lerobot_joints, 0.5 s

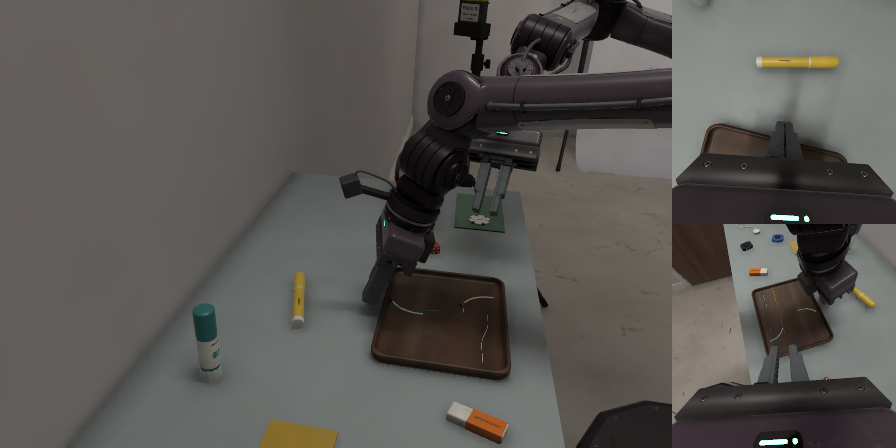R joints 106 14 -101 86 -40 15 -83, 538 162 120, 15 65 -74, 97 -23 0, 14. L joints 109 33 -121 67 -62 9 -45, 685 295 29, 33 6 -94, 17 -99 0, 1. Torso joints 574. Camera 591 947 462, 19 -87 -44, -98 -22 0
{"right_j1.pos": 106.3, "right_j2.pos": 14.0, "right_j3.pos": -101.1, "right_j4.pos": 86.4, "right_j5.pos": -40.2, "right_j6.pos": 15.2, "right_j7.pos": -83.1, "right_grip.pos": 13, "left_j1.pos": 108.7, "left_j2.pos": 33.5, "left_j3.pos": -121.4, "left_j4.pos": 66.6, "left_j5.pos": -61.9, "left_j6.pos": 8.5, "left_j7.pos": -44.8, "left_grip.pos": 1, "t1.pos": 573.5}

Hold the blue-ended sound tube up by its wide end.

{"right_j1.pos": 106.3, "right_j2.pos": 14.0, "right_j3.pos": -101.1, "right_j4.pos": 86.4, "right_j5.pos": -40.2, "right_j6.pos": 15.2, "right_j7.pos": -83.0, "right_grip.pos": 13, "left_j1.pos": 109.5, "left_j2.pos": 33.6, "left_j3.pos": -121.2, "left_j4.pos": 66.4, "left_j5.pos": -62.7, "left_j6.pos": 9.1, "left_j7.pos": -45.3, "left_grip.pos": 5, "t1.pos": 573.5}
